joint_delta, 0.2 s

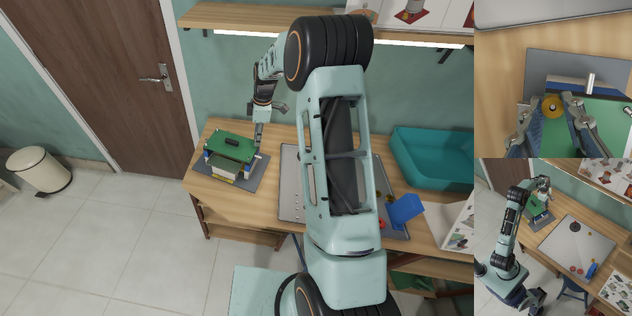R joints -15 44 -1 82 1 54 97, 588 145 157, 0 1 -100, -99 -11 0, 25. Torso joints 405. Base. Camera -4 146 736, 63 9 -77, 14 -99 0

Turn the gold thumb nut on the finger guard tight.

R453504429499556506736493 B500500500
